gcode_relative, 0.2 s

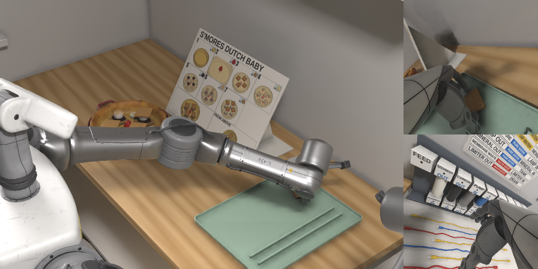R 714 -410 237, 0 0 -100, 97 -26 0, 104, tips 9 -10 133, 25 112 135, 7 113 135, -11 113 131. L 818 137 9, 0 0 -100, -31 -95 0, 28, tips 15 -20 123, 16 -82 124, 7 -47 81, -11 -44 71. Base. Camera -81 -942 1163, 39 72 -57, 87 -48 -1

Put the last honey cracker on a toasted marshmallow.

T2 G91 G1 X-0.3 Y0.0 Z0.3
T2 M100 (thumb) 0.1 -2.7 -0.1
T2 M100 (index) -0.1 2.2 0.0
T2 M100 (middle) 0.0 0.0 -2.2
T2 M100 (ring) 0.0 0.1 -2.5
